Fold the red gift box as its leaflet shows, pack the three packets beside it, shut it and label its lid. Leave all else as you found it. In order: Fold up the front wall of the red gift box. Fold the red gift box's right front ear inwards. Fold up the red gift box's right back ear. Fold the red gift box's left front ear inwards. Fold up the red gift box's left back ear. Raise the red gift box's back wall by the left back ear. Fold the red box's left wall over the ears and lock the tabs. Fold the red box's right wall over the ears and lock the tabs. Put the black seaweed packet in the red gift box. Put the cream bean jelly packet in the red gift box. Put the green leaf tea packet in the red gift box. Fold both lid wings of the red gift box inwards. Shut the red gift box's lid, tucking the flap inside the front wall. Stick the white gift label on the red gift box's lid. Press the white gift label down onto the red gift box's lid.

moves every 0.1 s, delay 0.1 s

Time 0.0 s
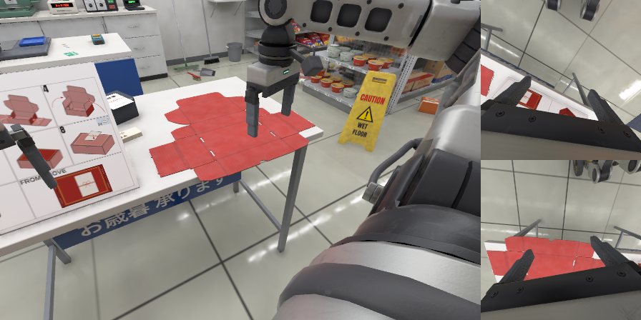C539 R513564362500600500433500426110e577517330 L418561301500600500433500426110e398515232 E452539

hold
R500497500 L500497500
R500490500e500491500 L500490500e500491500
R500482500e500482500 L500482500e500482500
R500477500e500477500 L500477500e500477500
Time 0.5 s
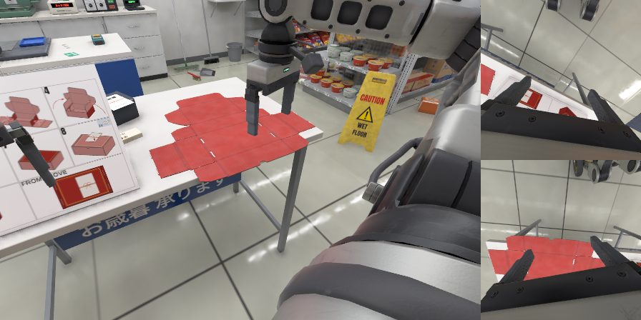C539 R513564362500600500433500426110e577517329 L418560301500600500433500426110e398516232 E452539

R500476500e500476500 L500476500e500477500
R500478500e500477500 L500477500e500477500
R500484500e501482500 L500483500e499481500
R500492500 Le499490499
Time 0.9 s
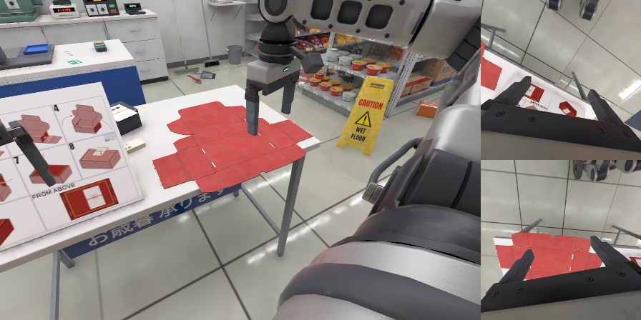C539 R513564362500600500433500426110e577517329 L418560301500600500433500426110e398516232 E452539

hold
hold
hold
hold
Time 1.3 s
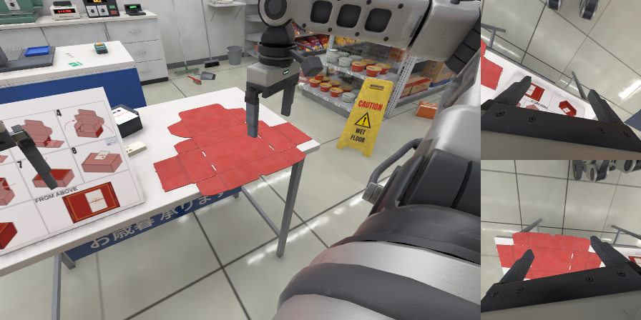C539 R513564362500600500433500426110e577517330 L417561301500600500433500426110e398515232 E452539

L500499500 E501500
R500500500 E515502
E542505
E576508
E608512
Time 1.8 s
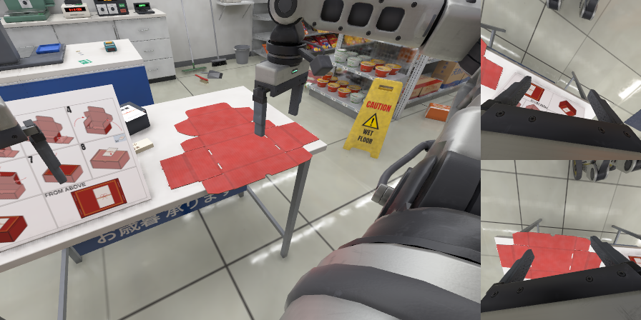C539 R521564361500600500429500430110e583516325 L422560305500600500429500430110e398515238 E455539

E630514
E639515
E632514
E612512
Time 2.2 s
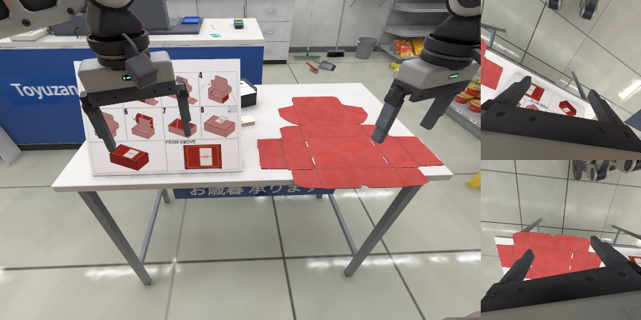C542 R581563334500600500404500472110e618515272 L467559333500600500404500472110e414514284 E484542

E579509
hold
hold
hold
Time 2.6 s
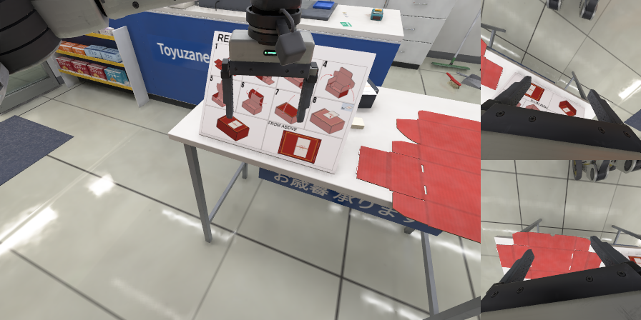C545 R614562293500600500401500512110e625515222 L509558336500600500401500512110e442513312 E507545

hold
hold
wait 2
B500500498
B498500493
